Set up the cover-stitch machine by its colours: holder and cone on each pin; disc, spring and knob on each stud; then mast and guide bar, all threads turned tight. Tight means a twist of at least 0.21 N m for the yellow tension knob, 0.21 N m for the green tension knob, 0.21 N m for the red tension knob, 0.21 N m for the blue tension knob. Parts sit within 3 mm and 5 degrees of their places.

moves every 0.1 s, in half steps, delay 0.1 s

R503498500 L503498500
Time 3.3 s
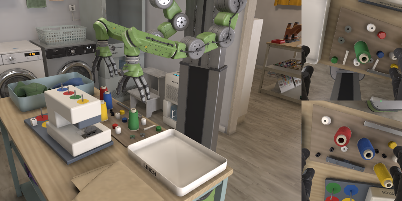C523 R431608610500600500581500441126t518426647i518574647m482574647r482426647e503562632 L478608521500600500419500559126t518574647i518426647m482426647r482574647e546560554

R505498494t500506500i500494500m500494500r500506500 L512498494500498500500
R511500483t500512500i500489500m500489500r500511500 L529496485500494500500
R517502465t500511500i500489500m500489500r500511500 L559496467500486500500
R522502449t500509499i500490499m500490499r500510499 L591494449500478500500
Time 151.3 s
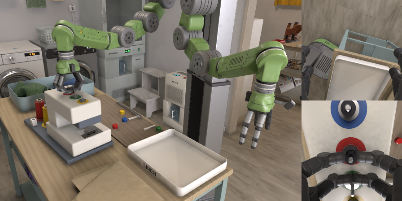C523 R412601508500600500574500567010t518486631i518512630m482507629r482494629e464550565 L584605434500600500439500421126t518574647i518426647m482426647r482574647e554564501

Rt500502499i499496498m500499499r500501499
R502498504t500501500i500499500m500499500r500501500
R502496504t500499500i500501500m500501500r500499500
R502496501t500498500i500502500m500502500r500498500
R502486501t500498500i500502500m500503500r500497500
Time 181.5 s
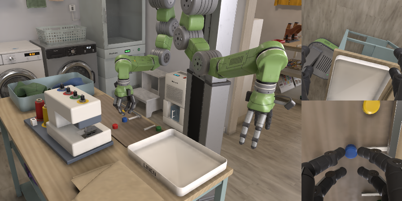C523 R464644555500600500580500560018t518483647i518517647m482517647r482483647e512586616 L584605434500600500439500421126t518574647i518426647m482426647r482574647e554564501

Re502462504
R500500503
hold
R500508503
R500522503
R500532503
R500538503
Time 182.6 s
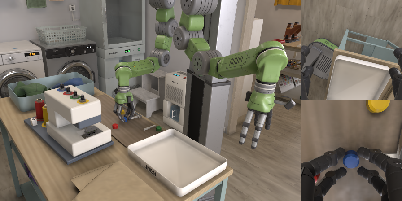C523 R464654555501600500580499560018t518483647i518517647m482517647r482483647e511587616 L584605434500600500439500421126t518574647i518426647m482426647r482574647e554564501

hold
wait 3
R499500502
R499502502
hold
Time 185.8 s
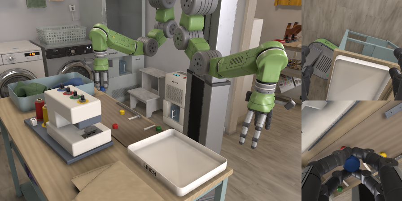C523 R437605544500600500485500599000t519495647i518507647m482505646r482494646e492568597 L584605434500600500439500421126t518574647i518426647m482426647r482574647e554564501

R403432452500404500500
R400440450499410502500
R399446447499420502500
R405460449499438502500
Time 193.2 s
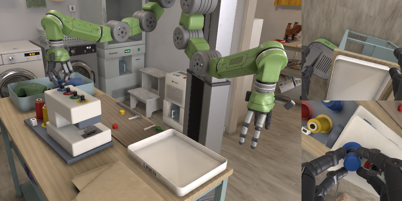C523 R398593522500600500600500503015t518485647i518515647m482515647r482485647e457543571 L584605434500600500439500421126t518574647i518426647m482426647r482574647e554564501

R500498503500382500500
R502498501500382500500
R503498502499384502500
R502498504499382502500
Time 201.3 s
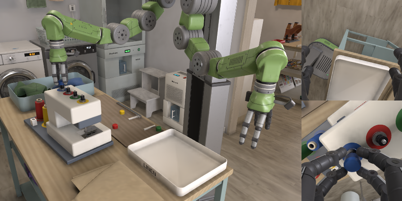C523 R398593523500600500540500409014t519485647i518515647m482515647r482484646e456547571 L584605434500600500439500421126t518574647i518426647m482426647r482574647e554564501

R502500501500384500500
R503498502500384500500
R502498504500382500500
R502498504500382500500
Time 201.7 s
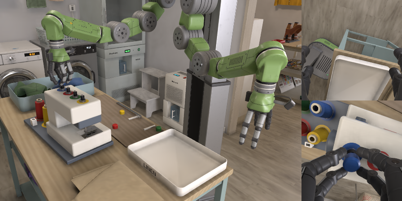C523 R398593522500600500597500474014t519485647i518515647m482515647r482484646e457545571 L584605434500600500439500421126t518574647i518426647m482426647r482574647e554564501

R502498504500384500500
R503498502499382502500
R502498501499382502500
R502498504500382500500
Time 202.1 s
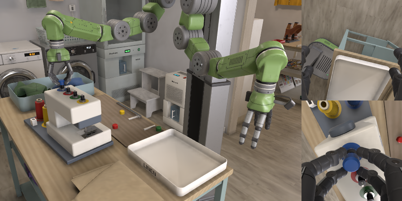C523 R399593522500600500587500549014t519485647i518515647m482515647r482484646e457543571 L584605434500600500439500421126t518574647i518426647m482426647r482574647e554564501

R502496504500382500500
R502498504500384500500
R502500504500384500500
R500498503500382500500
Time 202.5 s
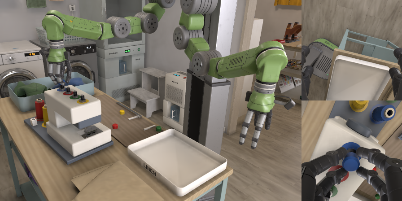C523 R398593523500600500506500600014t519485647i518515647m482515647r482484646e458539572 L584605434500600500439500421126t518574647i518426647m482426647r482574647e554564501

R500498503500382500500
R502498501498382499500
R502498504500384500500
R502496504499396502500
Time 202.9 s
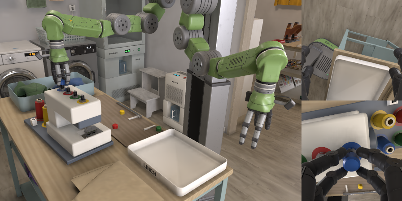C523 R398593523500600501427500568014t519485647i518515647m482515647r482484646e458535572 L584605434500600500439500421126t518574647i518426647m482426647r482574647e554564501

R503498502500414500500
R500500503500450500500
R500498503498482499500
hold
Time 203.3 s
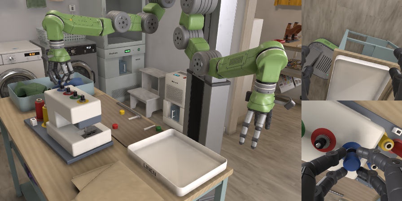C523 R398593523500600500405500532014t519485647i518515647m482515647r482484646e458533572 L584605434500600500439500421126t518574647i518426647m482426647r482574647e554564501

hold
Rt500503500i500497500m500497500r500502500
Rt500505500i500495500m500495500r500505500
Rt500505500i500495500m500495500
Rt500505500i500495500m500495500r500505500
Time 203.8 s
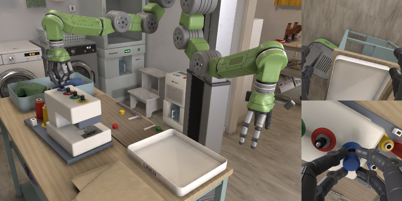C523 R398593523500600500405500532007t519489647i518512647m482512647r482487647e458533572 L584605434500600500439500421126t518574647i518426647m482426647r482574647e554564501

Rt500500499i500495500m500495500r500505500
Ri500500499m500495500r500505500
R502500504t500499500m500495500r500505500
Rt500505499i500494498m500496498r500504498
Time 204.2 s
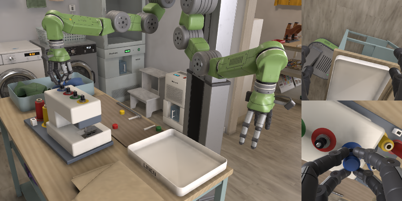C523 R398593523500600500405500532005t519489646i518510647m482508647r482492647e458533572 L584605434500600500439500421126t518574647i518426647m482426647r482574647e554564501

Rt500509497i500487495m500492495r500509495
Rt500509496i500486495m500489494r500511494
R502498504500506500500
R503498502500536500500t499507497i500487494m500489495r500511495
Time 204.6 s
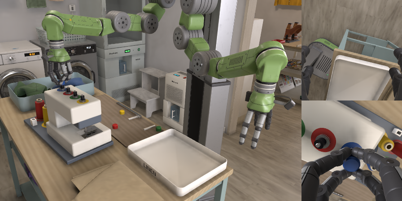C523 R398593523500600500406500534000t519493645i518507646m482506646r482494646e458533572 L583605434500600500439500421126t518574647i518426647m482426647r482574647e554564501

R503498502500572500500t499506498i500489495m500490495r500510495
R503498502500598500500
R503498502500612500500i500489495m500489495r500510495
R503498502499616502500t500508496i500487494m500488494r500512494
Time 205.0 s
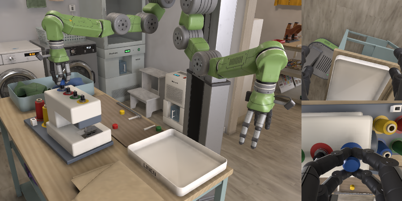C523 R398593523501600500439500579000t519493646i518506646m482506646r482494646e458536572 L584605434500600500439500421126t518574647i518426647m482426647r482574647e554564501

R503498502500616500500t500509496i500486493m500486493r500513494
R502498504500618500500i500485493m500485493r500514493
R503498502500618500500t499509496
R502498501500616500500
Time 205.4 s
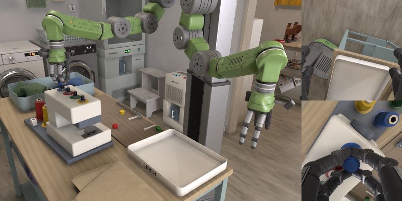C523 R398593523500600500534500594000t519493646i518505646m482505646r482494645e458541572 L584605434500600500439500421126t518574647i518426647m482426647r482574647e554564501

R500498503500618500500
R500498503500618500500r500514493
R500498503500618500500
R500498503500618500500
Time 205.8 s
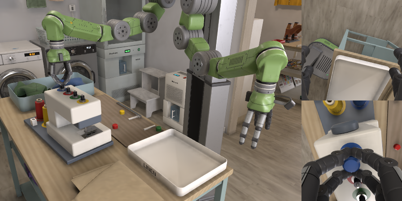C523 R398593522500600500590500543000t519493646i518505646m482506646r482495645e457543571 L584605434500600500439500421126t518574647i518426647m482426647r482574647e554564501

R500498503500618500500
R502498504500618500500
R502498504500618500500
R501498506500618500500
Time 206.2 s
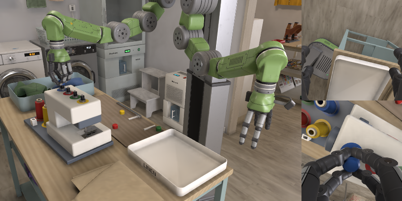C523 R398593522500600500585500448000t519493646i518505646m482506646r482495645e457546571 L584605434500600500439500421126t518574647i518426647m482426647r482574647e554564501

R501498506500618500500
R501498506500618500500
R501498506500618500500
R501498506500618500500
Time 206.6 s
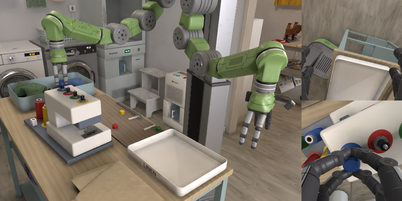C523 R398593522500600500524500403000t519494646i518505646m482506646r482495645e456547571 L584605434500600500439500421126t518574647i518426647m482426647r482574647e554564501

R502498504500618500500
R502498504500618500500
R502496504499618502500t500508496i500487493m500487493
R504496505499618502500
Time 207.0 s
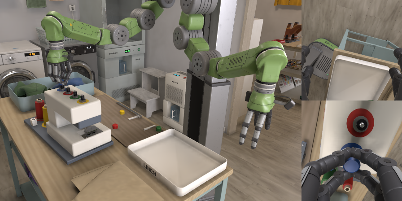C523 R398594522500600500431500428000t519495645i518503645m482503645r482498644e456549570 L583605434500600500439500421126t518574647i518426647m482426647r482574647e554564501

R504496505500616500500
R504496505500606500500
R504496505500588500500
R504496505499552502500
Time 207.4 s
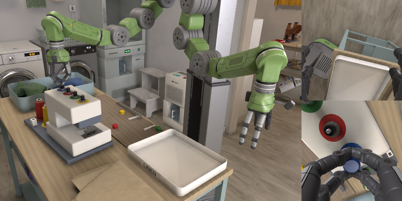C523 R398594522500600501400500497000t519496644i518503645m482503645r482497644e456549570 L583605433500600500439500421126t518574647i518426647m482426647r482574647e554564501

hold
R502496504498502499500
hold
hold
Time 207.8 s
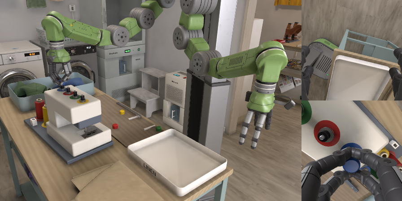C523 R398594522500600500400500506000t519496644i518502645m482503645r482497644e456550571 L584605434500600500439500421126t518574647i518426647m482426647r482574647e554564501

Ri500488494
R504494505t499503498i500493496m500493496r500506497
R504492505t499495501i500504500m500503500r500496500
R502492504500494500500t499489502i500511502m500511502r500489502
R502494504500462500500t499489502i500512502m500512502r500487502
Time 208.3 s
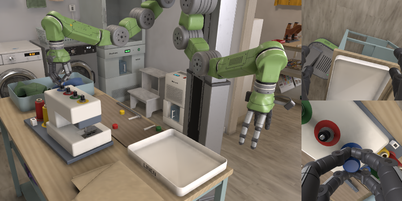C523 R398593522501600500400501504000t519491645i518506645m482507645r482494645e456549571 L583605433500600500439500421126t518574647i518426647m482426647r482574647e554564501

R504496505499426502500t499491501i500512501m500511501r500488502
R505500504500402500500t500497500m500505500
R502500501500388500500t500501500i500501500m500501500r500499500
R500498500500382500500m500499500r500502500
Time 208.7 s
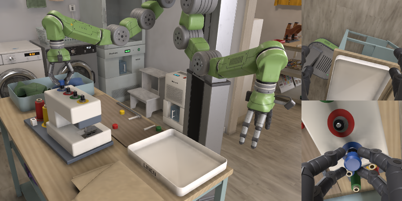C523 R398593523500600500420500440017t518484646i518517646m482516646r482483647e456549570 L584605434500600500439500421126t518574647i518426647m482426647r482574647e554564501

R500500503500382500500t500501500
R502500504500382500500
R502498504500384500500i500499500
R503496502500382500500
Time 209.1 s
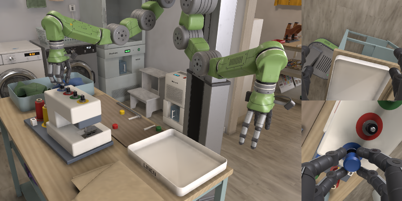C523 R398593522500600500486500401015t518485646i518516646m482515646r482485647e456548571 L584605434500600500439500421126t518574647i518426647m482426647r482574647e554564501

R503498502500382500500
R502498504500382500500
R502498504500384500500
R503500502500384500500
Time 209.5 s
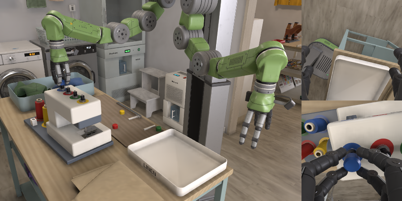C523 R398593523500600500575500434014t518485646i518515646m482515646r482485647e457546571 L584605434500600500439500421126t518574647i518426647m482426647r482574647e554564501

R502498501500382500500
R500498503500382500500
R502498504500382500500
R502498504499382502500
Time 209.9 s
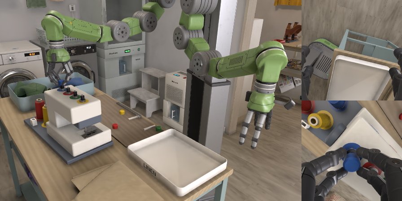C523 R398593523500600501598500518014t518485646i518515646m482515646r482485647e457544571 L584605434500600500439500421126t518574647i518426647m482426647r482574647e554564501

R503498502499384502500
R502498504500382500500
R503498502500382500500
R500498503500382500500
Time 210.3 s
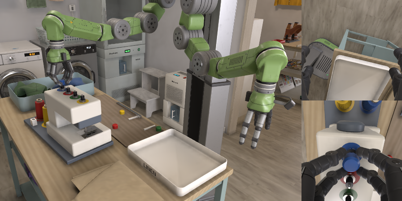C523 R398593523500600500548500588014t518485646i518515646m482515646r482485647e457541571 L584605434500600500439500421126t518574647i518426647m482426647r482574647e554564501

R502500504500384500500
R502498504500384500500
R502498504500382500500
R502496501500382500500
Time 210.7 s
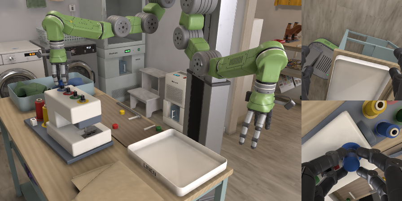C523 R398593523500600500462500592014t518485646i518515646m482515646r482485647e458537572 L584605434500600500439500421126t518574647i518426647m482426647r482574647e554564501

R500498503500386500500
R500498503498394499500
R502498504498410499500
R502498504500448500500
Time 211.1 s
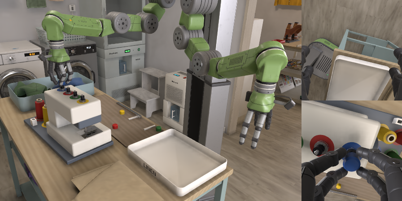C523 R398593523500600500411500545014t518485646i518515646m482515646r482485647e458534572 L584605434500600500439500421126t518574647i518426647m482426647r482574647e554564501

hold
R502498501499498502500
hold
R502498504500500500500
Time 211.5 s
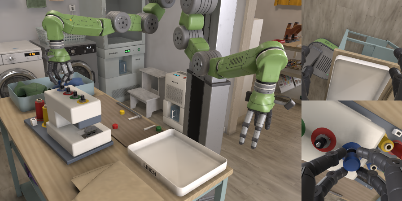C523 R398593523500600500405500531014t518485646i518515646m482515646r482485647e458534572 L584605434500600500439500421126t518574647i518426647m482426647r482574647e554564501

hold
Rt500502500i500498500m500498500r500503500
Rt500505500i500496500m500496500r500505500
Ri500496500m500496500r500505500
Rt500505500i500495500m500496500r500505500
Rt501500500i500495500m500496500r500505500
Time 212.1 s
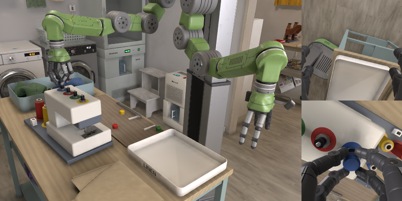C523 R398593523500600500405500531007t518489647i518512647m482512646r482490647e458533572 L584605434500600500439500421126t518574647i518426647m482426647r482574647e554564501

Rt500499500i500501500m500496500r500505500
Ri500501500m500495501r500505500
Rm500495500
Rt500504499i500493498m500496498r500505498
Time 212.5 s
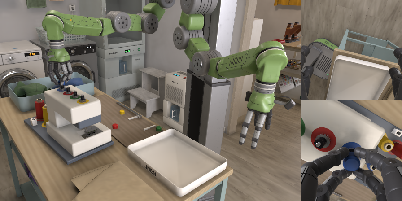C523 R398593523500600500405500531007t519488647i518512647m482508647r482494647e458533572 L584605434500600500439500421126t518574647i518426647m482426647r482574647e554564501

Rt500508497i500487495m500491494r500511494
R502500501500506500500t500509496i500486494m500489494r500512493
R503500502500538500500t500506497i500489496m500491496r500510495
R502498504500572500500t500505497i500492496m500490495r500511494
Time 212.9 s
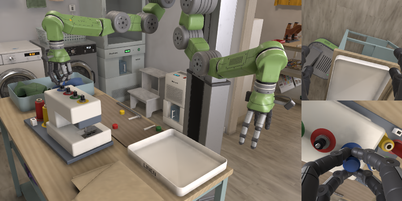C523 R398593522500600500410500543000t519492645i518506645m482507646r482495646e458534572 L584605434500600500439500421126t518574647i518426647m482426647r482574647e554564501

R502498504500596500500r500511495
R502498504499612502500t499506497i500491496m500488494r500512494
R503498502499618502500t499508497i500490496m500487494r500514494
R503498502500618500500t499509496i500489495m500485493r500515492
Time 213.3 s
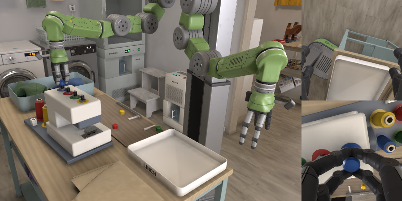C523 R398593522500600500468500595000t519493645i518506645m482507646r482495646e458538572 L584605434500600500439500421126t518574647i518426647m482426647r482574647e554564501

R502498504500616500500t500509496i500488494r500516492
R502498504500618500500
R502498504500618500500i500487494
R502498504500618500500
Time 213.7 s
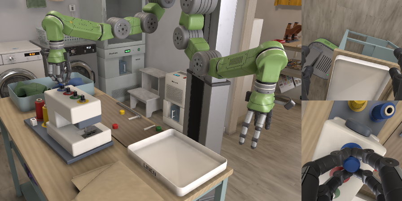C523 R398593522500600500553500585000t519493645i518505645m482507646r482496646e457542571 L584605434500600500439500421126t518574647i518426647m482426647r482574647e554564501

R502498504500618500500
R500498503500618500500
R500498503500618500500
R502498504500618500500
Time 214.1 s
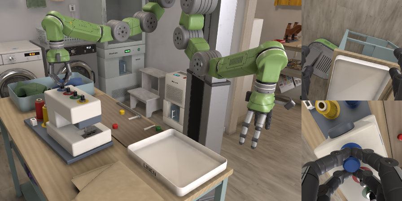C523 R398594522500600500597500523000t519493645i518505645m482507646r482496646e457544571 L584605434500600500439500421126t518574647i518426647m482426647r482574647e554564501

R502498504500618500500
R502498504500618500500
R502498504500618500500
R502498504500618500500
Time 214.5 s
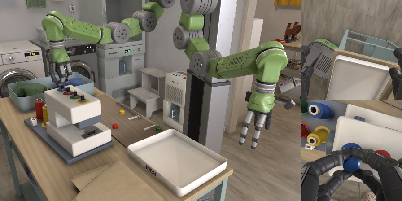C523 R398594522500600500579500439000t519493645i518505645m482507646r482496646e457546571 L584605434500600500439500421126t518574647i518426647m482426647r482574647e554564501

R502498504500616500500
R501498506500618500500
R501498506500618500500
R502498504500618500500
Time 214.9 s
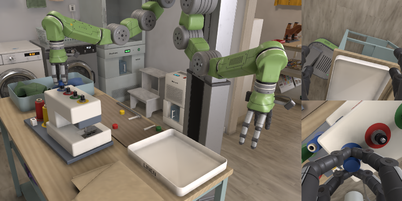C523 R398594522500600500502500400000t519493645i518505645m482507646r482496646e457548571 L584605434500600500439500421126t518574647i518426647m482426647r482574647e554564501

R502498504500618500500
R502498504498618499500
R504498505498616499500
R504500505500616500500
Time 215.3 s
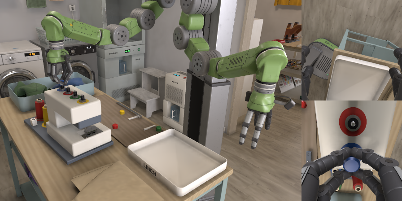C523 R398594522500600500424500435000t519493645i518505645m482507646r482496646e456549570 L584605434500600500439500421126t518574647i518426647m482426647r482574647e554564501

R502500504500606500500m500484492
R504498505500588500500
R504498505500552500500
R502498504500518500500
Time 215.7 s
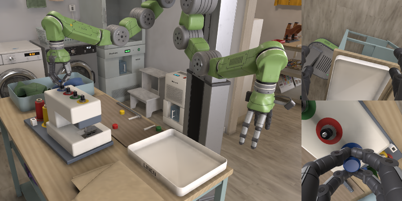C523 R398594522500600500400500501000t519493645i518505645m482507646r482496646e456549570 L584605434500600500439500421126t518574647i518426647m482426647r482574647e554564501

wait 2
Rm500485493
Rt499502498i500495496m500492495r500507495
R502496504t499491500i500508500m500506499r500492499
R502494504499494502500t499484502i500517502m500516501r500482501
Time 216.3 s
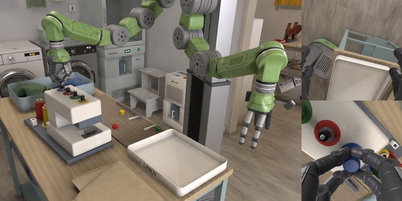C523 R398594522500600500400500505000t519492645i518506645m482508645r482495645e456549570 L584605434500600500439500421126t518574647i518426647m482426647r482574647e554564501

R502492504499468502500t500484502i500519502m500516502r500481502
R504494505500436500500i500515501r500485501
R503496502500410500500t500497500i500506500r500494500
R502496501500392500500i500501500m500502500
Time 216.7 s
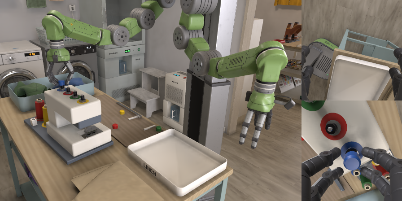C523 R398593523500600500407500462033t519476647i518525646m482523647r482476647e456549571 L584605434500600500439500421126t518574647i518426647m482426647r482574647e554564501

R502496501500384500500
R500496503500384500500
R502496504500384500500
R502494504500382500500
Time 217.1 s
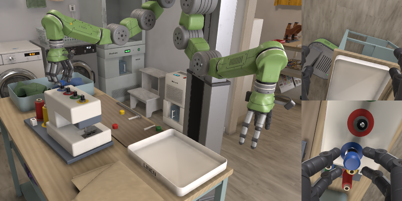C523 R398592522500600500470500405033t518476646i518524646m482524647r482476647e456548571 L584605434500600500439500421126t518574647i518426647m482426647r482574647e554564501

R502496504500382500500
R503498502500384500500
R502498501500382500500
R502498501500384500500
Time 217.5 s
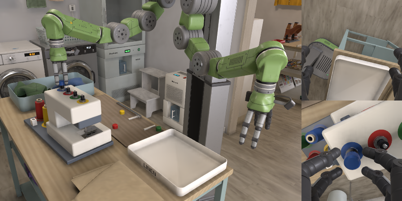C523 R398592522500600500556500417033t518476646i518524646m482524647r482476647e456546571 L584605434500600500439500421126t518574647i518426647m482426647r482574647e554564501

R502498504500384500500
R502498504500382500500
R502498501500382500500
R503498500499384502500
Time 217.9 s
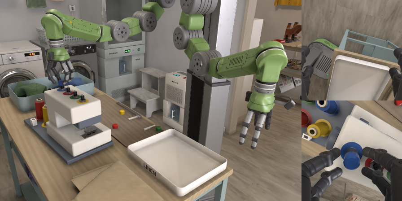C523 R398592522500600500600500490033t518476646i518524646m482524647r482476647e457543571 L584605434500600500439500421126t518574647i518426647m482426647r482574647e554564501

R507498498499384502500
R510498497500384500500
R511498499500382500500
R514498501500382500500
